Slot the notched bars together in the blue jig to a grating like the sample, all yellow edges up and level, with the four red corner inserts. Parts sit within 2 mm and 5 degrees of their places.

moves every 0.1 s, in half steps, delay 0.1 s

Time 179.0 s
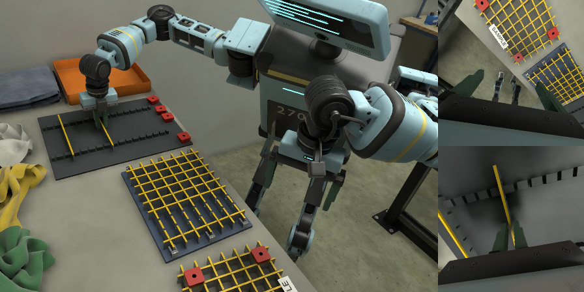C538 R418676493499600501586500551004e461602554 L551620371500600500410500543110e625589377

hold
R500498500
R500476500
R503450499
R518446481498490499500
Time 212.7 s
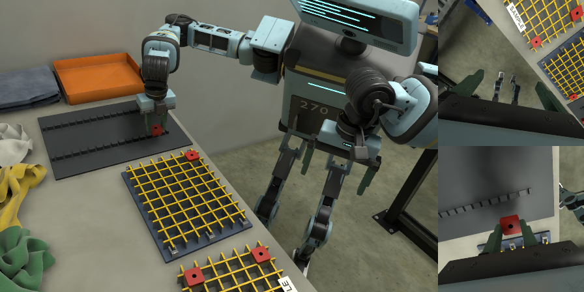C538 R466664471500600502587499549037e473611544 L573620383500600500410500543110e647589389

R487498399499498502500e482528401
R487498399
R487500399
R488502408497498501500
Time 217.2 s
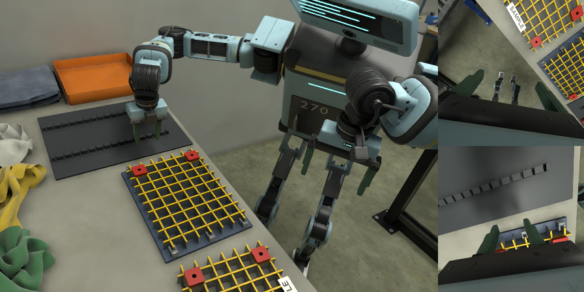C538 R462665470499600501590501544052e474609549 L573620383500600500410500543110e647589389

R503500604501506498500
R503502604501506498500e547452584
R502500601500506500500e554458583
R501500603500506500500
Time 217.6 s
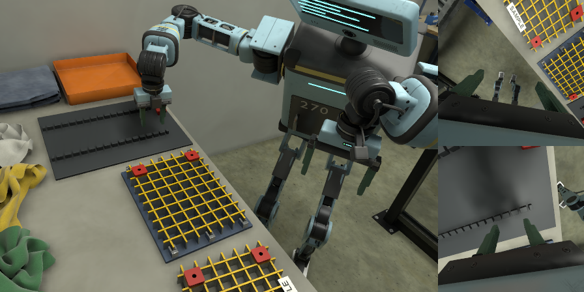C538 R463665493499600501592500540052e485598569 L573620383500600500410500543110e647589389

R503502604501506498500
R504502602501506498500
R503502599500506500500e568470558
R503506589e561480547
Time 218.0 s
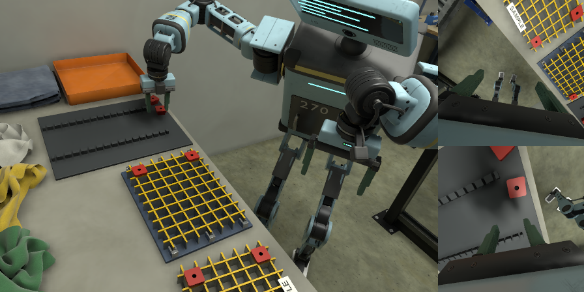C538 R463665516499600501593500536052e500589583 L573620383500600500410500543110e647589389

R501512565502502501500e541488528
R500514539502502501500
R500508517500502500500
hold
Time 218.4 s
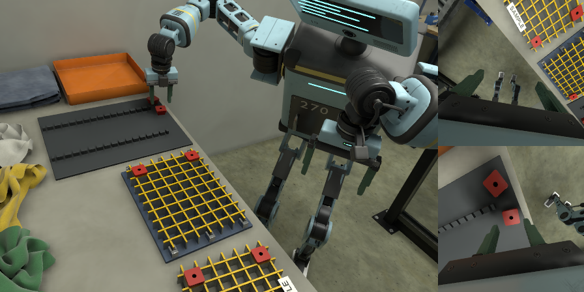C538 R464668528499600501594501534052e506588588 L573620383500600500410500543110e647589389

R500500500
hold
hold
R500504500
R501520498
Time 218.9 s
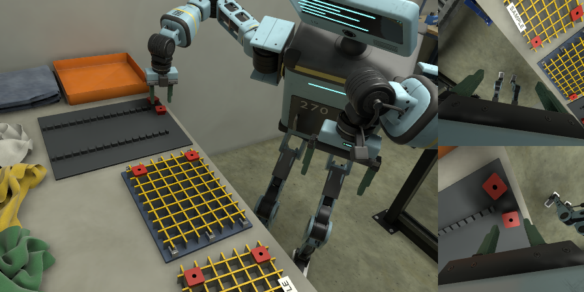C538 R464668528499600501594501534052e506588588 L573620383500600500410500543110e647589389

R499536497
R498538499503500499500
R500528500
R501518498500500500500
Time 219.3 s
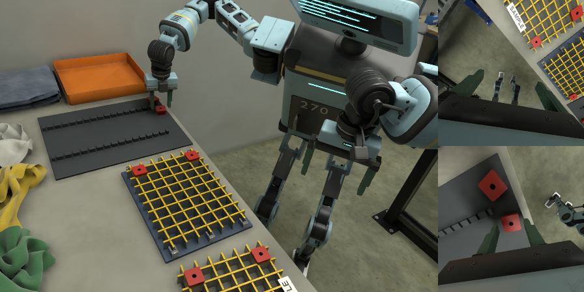C538 R464675528500600502594499534052e503589586 L573620383500600500410500543110e647589389

hold
R500502500
R500500500500500500460
R500500500500500500460
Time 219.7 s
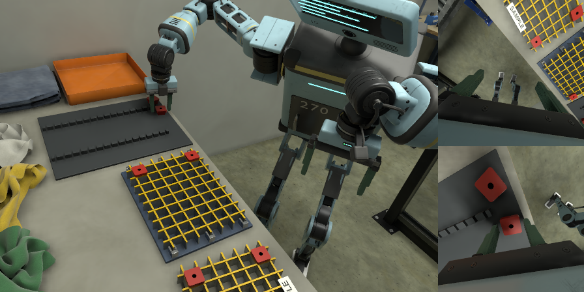C538 R464676528500600502594500534052e503589585 L573620383500600500410500543110e647589389

R500500500500500500460
R500500500500500500490
R500500500500500500490
R500500500500500500490
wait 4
R502474501
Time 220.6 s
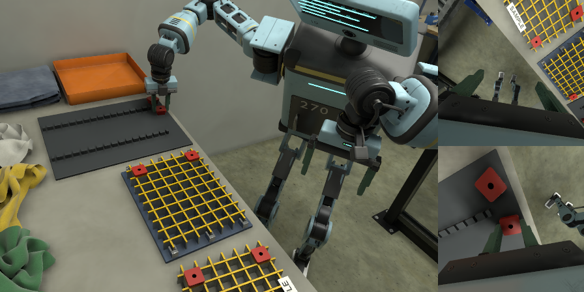C538 R464676528500600502594500533037e503589585 L573620383500600500410500543110e647589389

R504450495
R517444468500498500500e500502500
R532452437500496500500
R542470418500496500500
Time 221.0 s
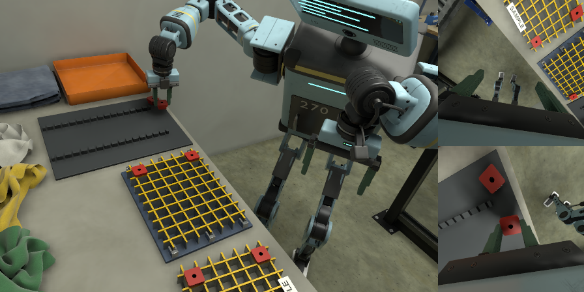C538 R467666521499600502594500535037e503588585 L573620383500600500410500543110e647589389

R547486409500496500500
R548496407500496500500
R548498407498496499500
R548498407498496499500
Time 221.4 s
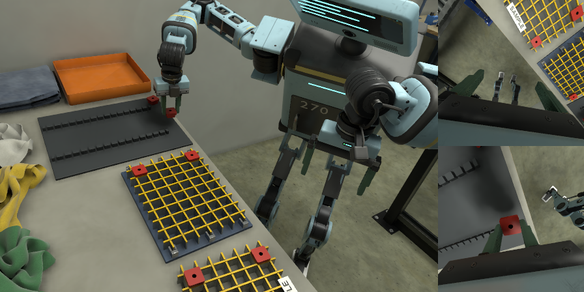C538 R478664501499600502593500538037e490593575 L573620383500600500410500543110e647589389

R548500407501496498500
R548500407501496498500
R548500407500496500500
R548500407500496500500
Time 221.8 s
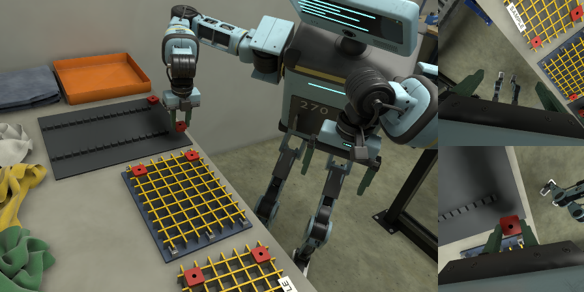C538 R488664480500600502592500540037e477605556 L573620383500600500410500543110e647589389

R548498407500496500500
R548498407498496499500e474556388
R548500407497496501500e485544383
R548500407499496502500e494540380
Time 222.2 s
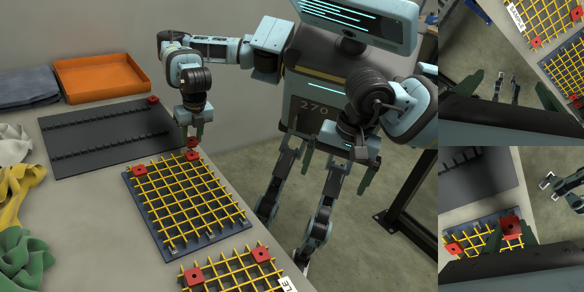C538 R499664460499600501590500543037e470618530 L573620383500600500410500543110e647589389

R548498407500496500500e504534382
R547498409500496500500e514528385
R548500407500494500500e521524388
R550500408e525508394
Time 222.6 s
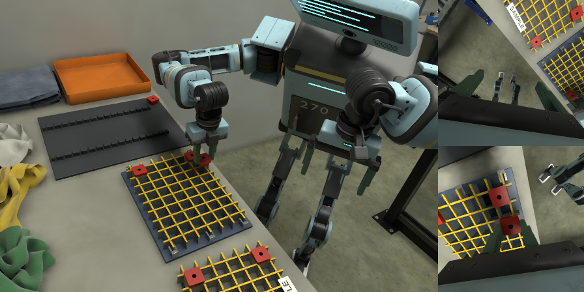C538 R509664439499600502589500546037e473625504 L573620383500600500410500543110e647589389

R547498409498496499500e529488400
R547498409498496499500e533488408
R547498409498496499500
R547500411497496501500
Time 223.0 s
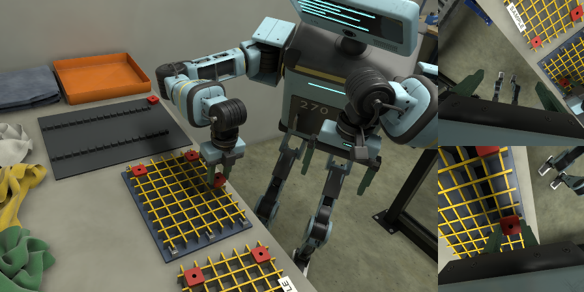C538 R520664419500600502587499549037e481623483 L573620383500600500410500543110e647589389

R542502418499496502500
R532506437
R519508460498498499500
R508506484
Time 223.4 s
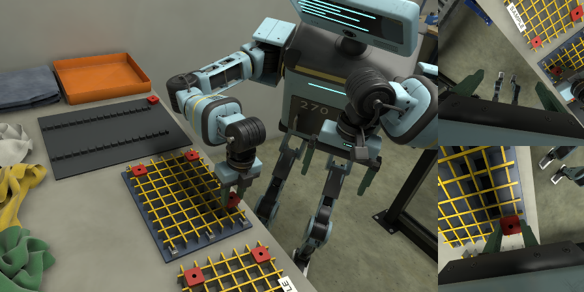C538 R527665405499600502586500550037e489624470 L573620383500600500410500543110e647589389

hold
hold
hold
R498510499500502500500
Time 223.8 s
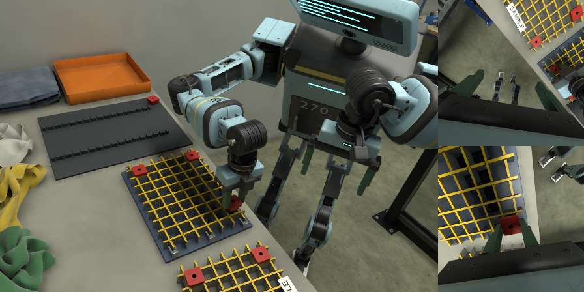C538 R528666405499600501586500551037e490624470 L573620383500600500410500543110e647589389

R498520499
R500522500500502500500
R500518500
R500516500
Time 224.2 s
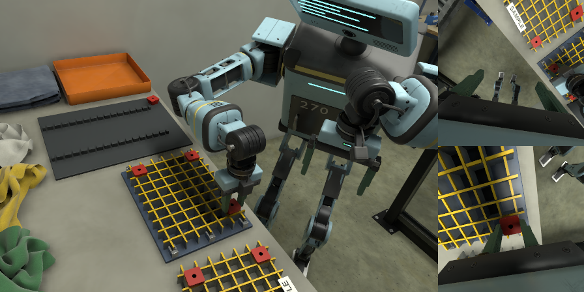C538 R527670404499600501587500549037e490626470 L573620383500600500410500543110e647589389

R500514500
hold
hold
R500504500500500500514
R500504500500500500511
